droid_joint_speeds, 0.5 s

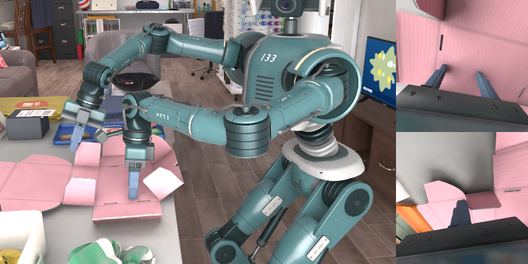R joints 104 16 -114 70 -87 61 -24, 627 -78 66, 37 4 -93, -92 18 -36, 0. L joints 82 32 -86 94 78 -87 53, 502 119 16, 11 -2 -99, -16 -99 0, 69. Torso joints 282. Base. Camera 649 1105 485, -29 -90 -32, -95 31 0

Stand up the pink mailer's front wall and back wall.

[0.21, 0.16, 0.01, 0.54, -0.06, 0.09, 0.36, 1.00, 0.00, 0.00, 0.00, 0.00, 0.00, 0.00, 0.00, 0.37, 0.000, 0.000, 0.000, 0.000]
